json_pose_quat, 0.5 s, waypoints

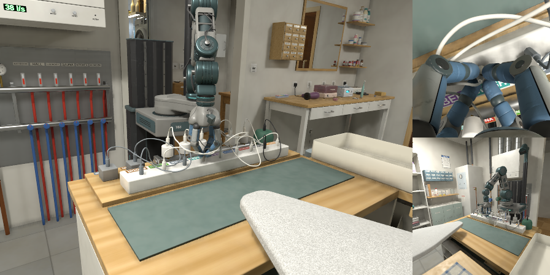R 443 -59 875, 0 0 -100, -92 -40 0, 12, tips 0 -16 156, 15 0 155, 0 15 155, -14 0 155. Base. Camera 1180 -541 1180, -80 53 -28, 54 84 4
{"arm": {"position": [0.443, -0.059, 0.875], "rotation": [0.003, -0.836, 0.548, 0.000], "gripper": 0.012, "thumb": [0.000, -0.016, 0.156], "index": [0.015, 0.000, 0.155], "middle": [0.000, 0.015, 0.155], "ring": [-0.014, 0.000, 0.155]}, "base": [0.000, 0.000, 0.000]}

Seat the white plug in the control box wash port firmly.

{"arm": {"position": [0.443, -0.059, 0.868], "rotation": [0.002, -0.836, 0.549, -0.001], "gripper": 0.022, "thumb": [0.000, -0.020, 0.157], "index": [0.020, 0.000, 0.157], "middle": [0.000, 0.020, 0.157], "ring": [-0.023, 0.000, 0.159]}}
